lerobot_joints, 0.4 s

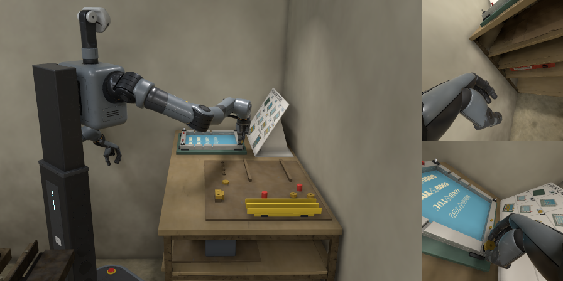R joints 40 55 -40 82 73 -52 -9, 681 -285 951, 0 1 -100, 84 54 1, 18, tips 17 30 123, 25 66 124, 6 62 125, -14 43 56. L joints 21 85 -101 125 -37 -50 124, 290 262 787, 1 0 -100, -100 0 -1, 30, tips 17 -24 124, 26 -70 125, 6 -70 125, -13 -41 66. Torso joints 735. Base. Camera -866 -1546 1597, 69 65 -31, 69 -72 1
{"right_j1.pos": 40.2, "right_j2.pos": 54.7, "right_j3.pos": -39.9, "right_j4.pos": 81.8, "right_j5.pos": 72.5, "right_j6.pos": -51.8, "right_j7.pos": -9.0, "right_grip.pos": 18, "right_thumb_x.pos": 17.4, "right_thumb_y.pos": 29.8, "right_thumb_z.pos": 123.1, "right_index_x.pos": 25.2, "right_index_y.pos": 65.5, "right_index_z.pos": 124.2, "right_middle_x.pos": 5.6, "right_middle_y.pos": 62.2, "right_middle_z.pos": 124.7, "right_ring_x.pos": -13.6, "right_ring_y.pos": 43.2, "right_ring_z.pos": 56.3, "left_j1.pos": 21.0, "left_j2.pos": 85.0, "left_j3.pos": -100.6, "left_j4.pos": 124.8, "left_j5.pos": -37.3, "left_j6.pos": -49.8, "left_j7.pos": 124.1, "left_grip.pos": 31, "left_thumb_x.pos": 16.5, "left_thumb_y.pos": -23.7, "left_thumb_z.pos": 123.8, "left_index_x.pos": 25.6, "left_index_y.pos": -70.1, "left_index_z.pos": 124.9, "left_middle_x.pos": 5.6, "left_middle_y.pos": -69.9, "left_middle_z.pos": 124.9, "left_ring_x.pos": -13.1, "left_ring_y.pos": -40.6, "left_ring_z.pos": 66.5, "t1.pos": 734.9, "forward.pos": 0.0, "left.pos": 0.0, "turn_left.pos": 0.0}

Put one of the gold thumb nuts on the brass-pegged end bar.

{"right_j1.pos": 40.0, "right_j2.pos": 54.5, "right_j3.pos": -40.0, "right_j4.pos": 81.6, "right_j5.pos": 72.3, "right_j6.pos": -51.6, "right_j7.pos": -9.0, "right_grip.pos": 3, "right_thumb_x.pos": 18.0, "right_thumb_y.pos": 42.0, "right_thumb_z.pos": 119.8, "right_index_x.pos": 24.2, "right_index_y.pos": 58.4, "right_index_z.pos": 122.3, "right_middle_x.pos": 5.6, "right_middle_y.pos": 57.2, "right_middle_z.pos": 123.0, "right_ring_x.pos": -13.5, "right_ring_y.pos": 43.2, "right_ring_z.pos": 56.3, "left_j1.pos": 21.0, "left_j2.pos": 85.0, "left_j3.pos": -100.6, "left_j4.pos": 124.9, "left_j5.pos": -37.2, "left_j6.pos": -49.9, "left_j7.pos": 124.0, "left_grip.pos": 31, "left_thumb_x.pos": 16.6, "left_thumb_y.pos": -23.5, "left_thumb_z.pos": 123.8, "left_index_x.pos": 25.5, "left_index_y.pos": -70.1, "left_index_z.pos": 124.9, "left_middle_x.pos": 5.6, "left_middle_y.pos": -69.8, "left_middle_z.pos": 124.4, "left_ring_x.pos": -13.4, "left_ring_y.pos": -40.7, "left_ring_z.pos": 66.0, "t1.pos": 734.9, "forward.pos": 0.0, "left.pos": 0.0, "turn_left.pos": 0.0}
